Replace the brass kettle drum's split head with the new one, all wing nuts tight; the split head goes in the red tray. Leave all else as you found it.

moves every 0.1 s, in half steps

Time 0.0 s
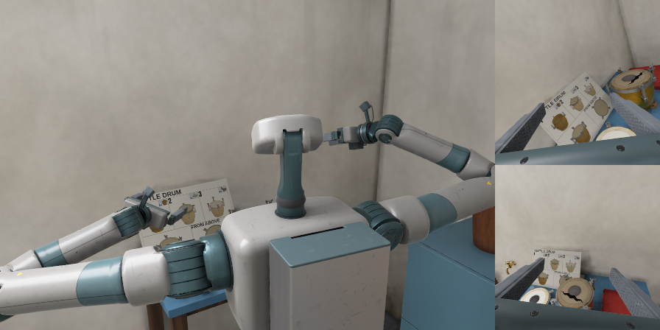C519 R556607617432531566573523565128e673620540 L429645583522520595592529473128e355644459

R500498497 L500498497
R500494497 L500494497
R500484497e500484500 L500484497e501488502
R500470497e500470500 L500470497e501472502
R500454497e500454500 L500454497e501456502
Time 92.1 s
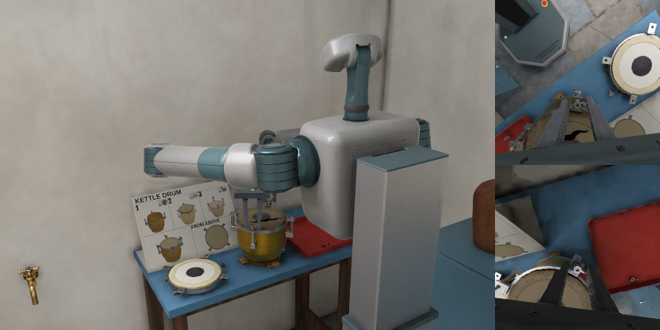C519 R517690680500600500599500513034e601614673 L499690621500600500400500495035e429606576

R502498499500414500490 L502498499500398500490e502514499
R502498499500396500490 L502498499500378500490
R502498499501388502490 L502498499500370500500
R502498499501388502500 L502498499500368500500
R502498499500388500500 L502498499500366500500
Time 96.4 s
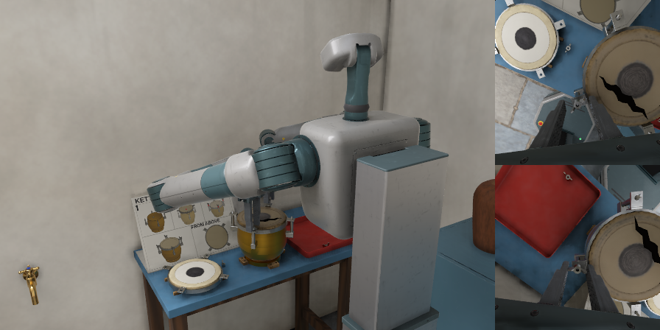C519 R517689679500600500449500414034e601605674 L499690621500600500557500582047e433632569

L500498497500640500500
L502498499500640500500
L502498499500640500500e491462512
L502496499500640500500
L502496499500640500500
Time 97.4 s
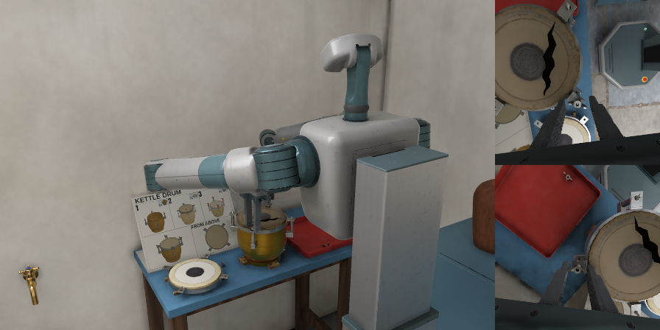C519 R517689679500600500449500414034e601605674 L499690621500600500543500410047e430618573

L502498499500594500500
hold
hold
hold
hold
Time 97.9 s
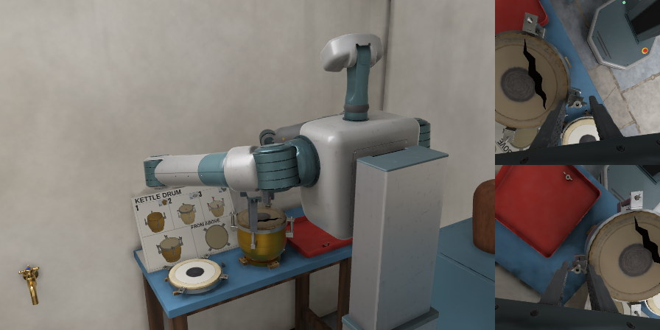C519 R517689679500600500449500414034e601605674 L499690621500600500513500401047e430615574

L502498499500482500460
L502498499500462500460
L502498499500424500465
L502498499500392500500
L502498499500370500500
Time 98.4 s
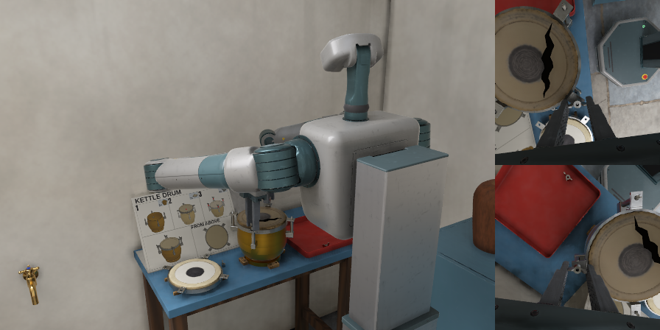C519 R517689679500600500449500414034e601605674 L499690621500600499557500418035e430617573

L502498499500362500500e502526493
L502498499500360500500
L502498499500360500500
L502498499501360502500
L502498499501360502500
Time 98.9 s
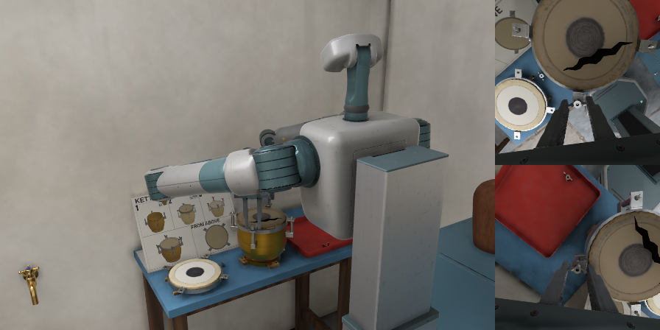C519 R517689679500600500449500414034e601605674 L499690621500600499600500508035e431624571

L502498499501360502500
L502498499501360502500
L502498499501360502500e509532493
L502498499500360500500
L502500499500360500500
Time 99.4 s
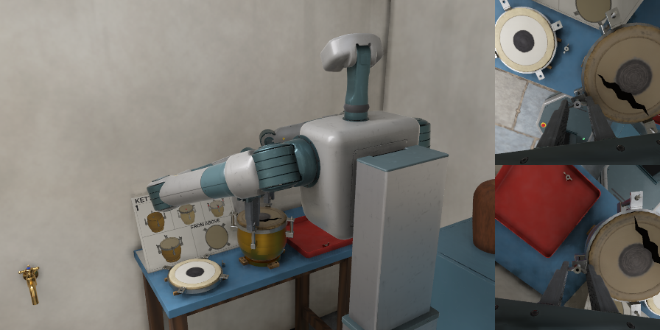C519 R517689679500600500449500414034e601605674 L499689621501600500543500590035e433631569

L502498499500368500500
L500496497500406500500
L500492497
L500492497
hold
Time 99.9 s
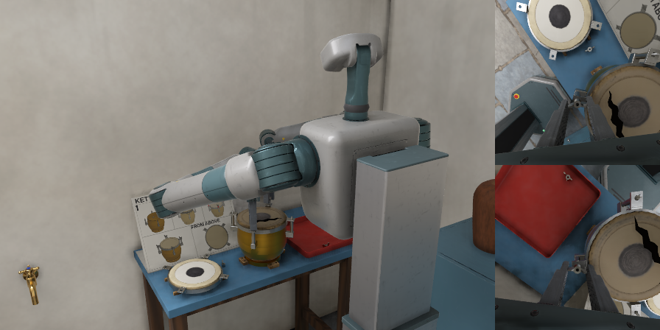C519 R517689679500600500449500414034e601605674 L499689621501600500493500600035e434636568

hold
hold
R502486499 L502490499
R506474498502502499500 L500482497500500503500
R530472497502506499500 L496476498500498503500e493476511
R559478492499512498500 L488476497500494503500e484464505
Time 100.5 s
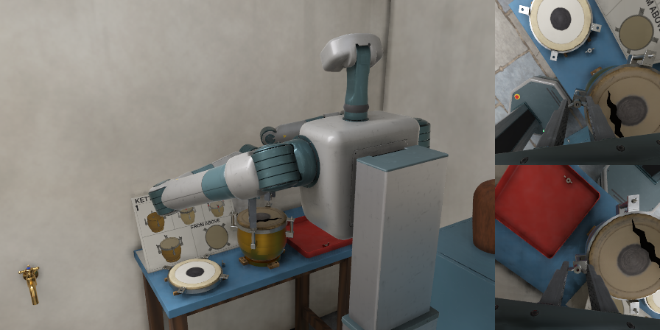C519 R519685679500600501447501415034e602603675 L499686621500600500493500600035e434635569

R597490488499516498500 L466484496500490500500e470454488
R623494485497520500500 L444494493500486500500
R637498484500522500500 L425504492500484500500
R639500483499524498500 L416514490500480500500
R639502483499524498500 L423534492500478500500
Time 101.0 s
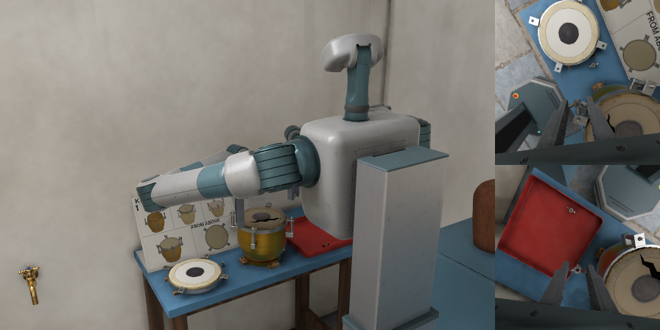C519 R545685677500600501435500424034e626602676 L485686620500600500481500598035e427628562

R639502483499524498500e629496483 L434554493500476500500
R640502481499524498500e631490476 L455574495500478500500
R639504483499524498500 L473586495501478502500
R634522484499526498500 L488590497501480502500e516558475
R624544484499526498500 L492592496501482502500e520558480
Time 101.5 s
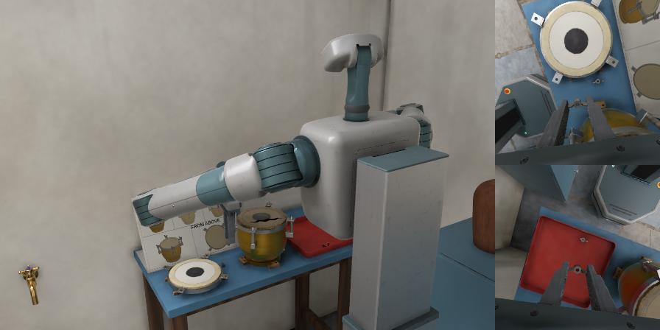C519 R575687673500600500422500438034e655601670 L477703619500600499465501594035e425636553

R601576487499526498500 L496594498501486502500e520552484
R575602489500526500500 L496594498501490502500
R552622492500522500500 L498594497
R535630496500518500500 L498592497
R522634496500512500500 L499584498
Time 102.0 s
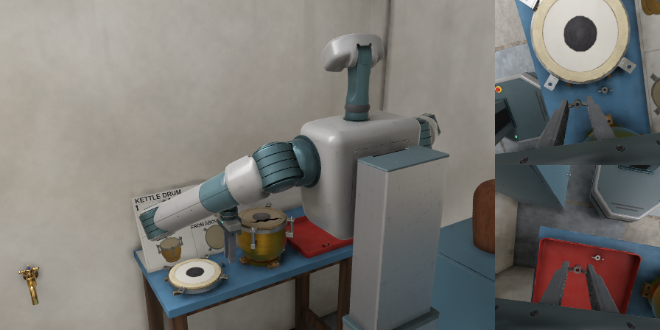C519 R589711672501600499413500452034e667610664 L476724619499600499460501592035e429646550

R512632496 L500574497
R505616496 L500558497
R502596496e473544501 L500542497
R500568497 L500530497
R499548498 L500524497
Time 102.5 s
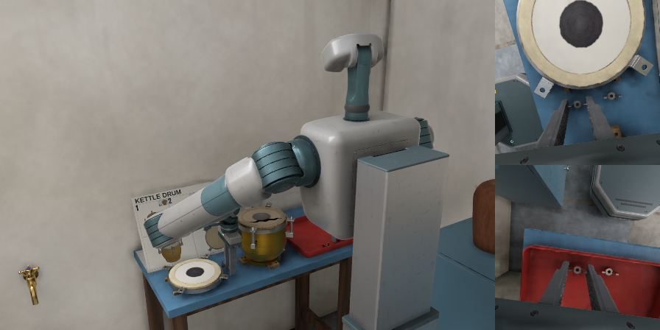C519 R590733671500600499412500453034e662621663 L477735619499600500460500592035e433652549

R499526498 L500514500502498499500
hold
hold
L500500497500500500500
hold
hold
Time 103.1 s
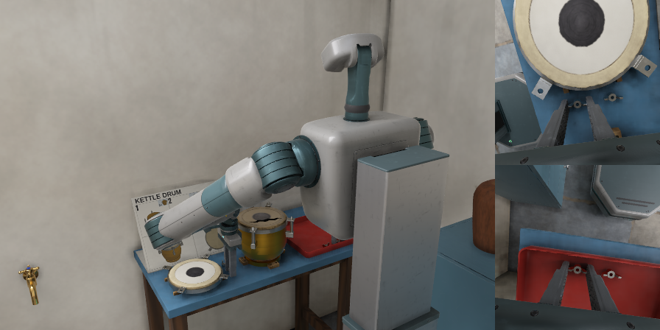C519 R590736671500600499412500453034e661623663 L477737619500600500459500591035e433653548

L500498497
hold
hold
R499498498
hold
hold
R499498498500502500512 L499498498500500500511
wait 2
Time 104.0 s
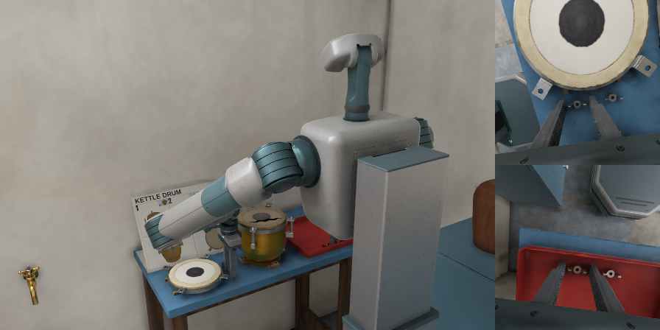C519 R590736671500600499411500454046e661623663 L476737619500600500459500591046e433653548

hold
R500488497 L502492499
R500468497503500500500 L502480499
R496436498503510500500 L500460497
R487406500504528499500 L500440497e483472508
R474390500507556499500 L500422497500502500500
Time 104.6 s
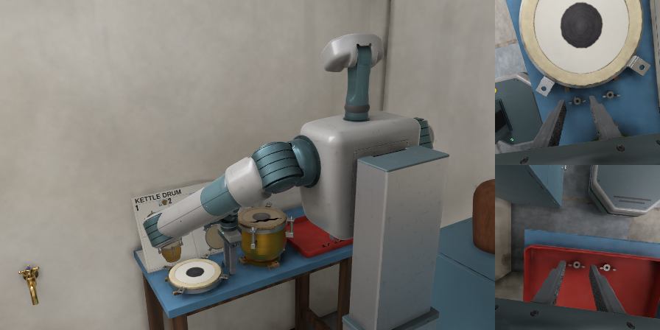C519 R589727671500600501409501459046e663619663 L477731619500600500459500591046e432650548

R460390501510586500500 L499410498500506500500
R452398500513608500500 L502406499502522499500
R446406502514618502500e460486521 L507406499504542499500
R443408502515622506500 L510410500507562499500
R444408503516622508500 L514420499507578499500
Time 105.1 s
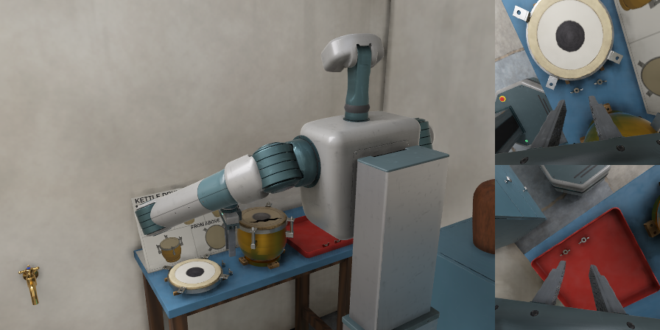C519 R579705673503600509405500533046e659615667 L478712620500600503479497598046e426641550

R444408500516622510500 L514428499508586501500
R446408502517622512500 L517432499508588501500e479448509
R441414503520622515500 L516432498510588503500e479448506
R436424502519620518500 L516432498510588503500e479446506
R427442501520620520500 L514432499511590504500
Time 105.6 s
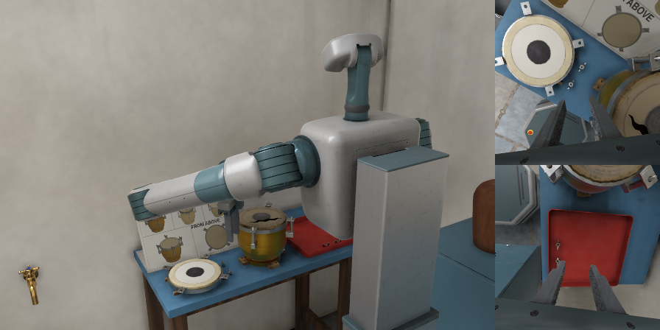C519 R566687673506598518468484593046e647614671 L481697620502600509543491590046e422630551

R420460502520620522500e403516515 L516432500512590506500
R410478502521620524500 L518436501512590509500
R403492502523618526500 L522442498512588509500
R399502501522616528500 L530454497513588510500
R399504501525614531500 L538468496513586510500
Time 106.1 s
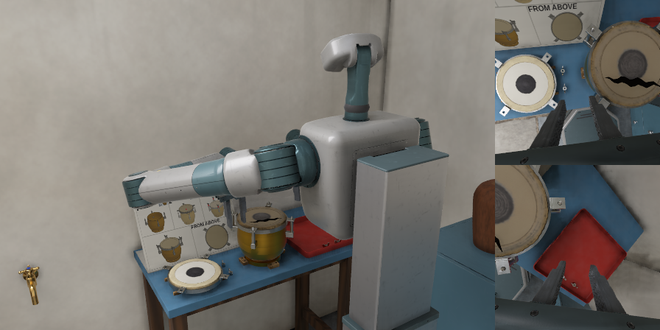C519 R547682674509596527555473579046e624620673 L485684620505599516590489543046e419620552

R399506501526614533500e386522490 L548484496513584513500
R399506501526614536500e385484496 L558496496513584513500
R398504503527612537500e383448500 L559510497513578513500e513496530
R400506505526610540500e387454492 L553524499511566511500
R413514509524596537500e400468486 L538536503507548509500
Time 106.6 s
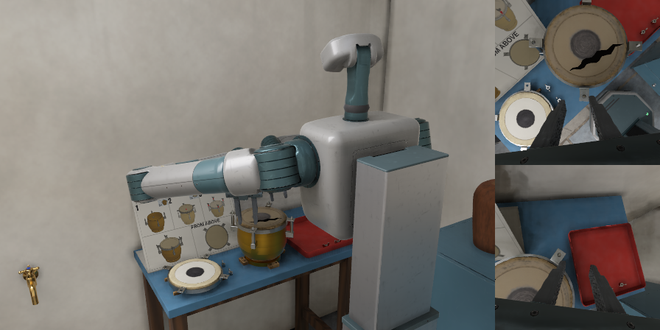C519 R525684675512593536599485505046e599618672 L496684620506597522599497484046e421619558

R438534515518572529500e432494485 L525544506504528505500
R466546522512544519500e465512487 L516548508501514502500
R490552523506522511500 L510542510
R503544520 L508532507
R506526511
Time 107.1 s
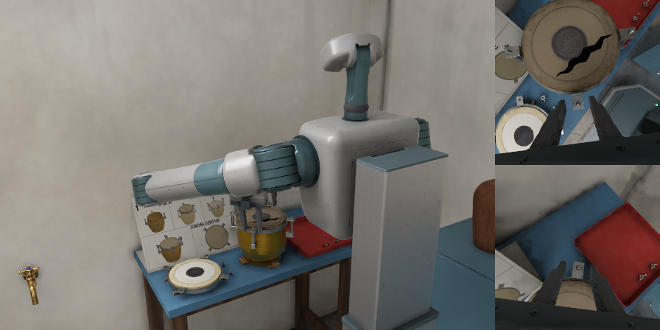C519 R516693680513591540595500470046e591619669 L499693621507597523596500471046e424624560

L503506500
hold
hold
hold
hold
R504498499
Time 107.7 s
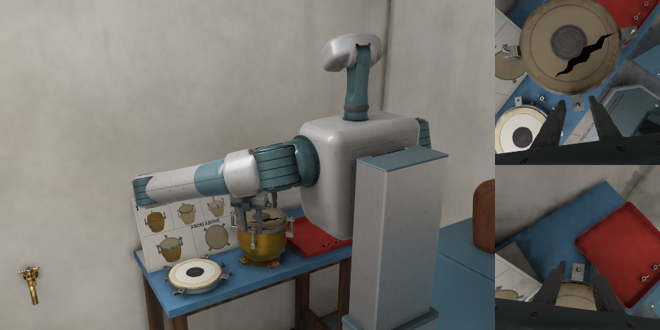C519 R517694680512591540596500470046e591620669 L499694622507597523596499471046e424624559

hold
R504498499
hold
hold
hold
R502498499500500500460 L502498499501500502460
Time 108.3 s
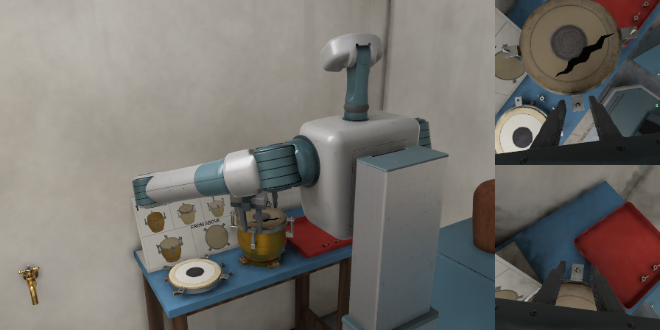C519 R517694680512591540596500470044e591620669 L499694622507597523596500471046e424624560

R502498499500500500460 L502498499501500502460
R502498499500500500471 L503498498500500500460
L502500499500500500490
R503492498 L502494499500500500490
R503480498 L502482499500500500490
R502464499 L502464499
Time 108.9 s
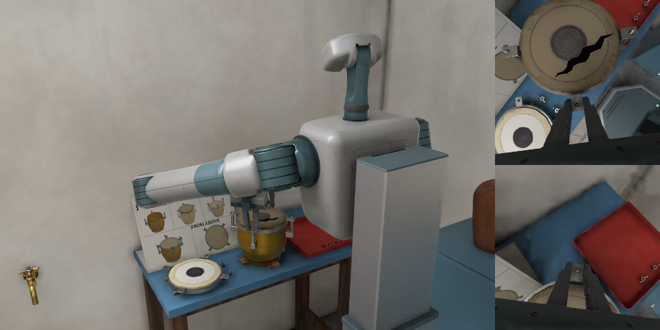C519 R517694680512591540595500470022e591620669 L499694622507597523596500471022e424624560

R502446499 L502448499
R513438507 L513438507
R536432523 L536434523
R562442543 L561444546
R585464563 L585464563e563488600
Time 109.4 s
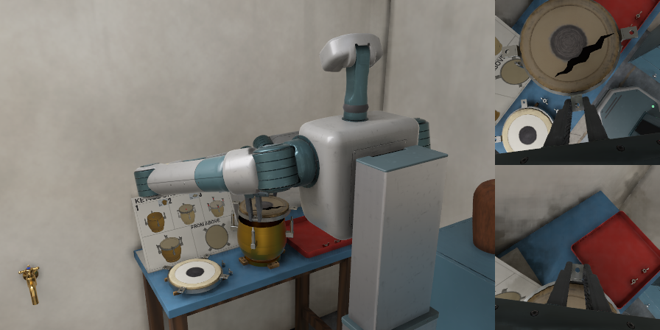C519 R521682684512591540596500470022e597613672 L503682625507597523596500471022e426618567

R599484575 L599484575e574498604
R604496578 L606494580e587506605
R606498580 L606498580e592506598
R606498577 L604498578e597506592
R606498577 L604498578e599504585
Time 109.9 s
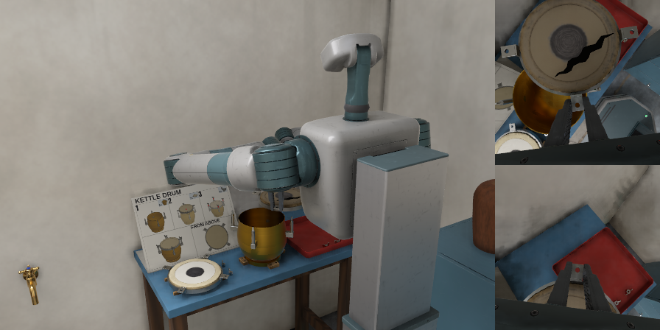C519 R543680701511591540596501471022e620610675 L525680642507597522596500471022e445618589

R604498578 L604498578e602504578
R604502578 L603502579e604504571
R603506577 L602508578e606504564
R597524572 L595524573
R585550563 L583550564
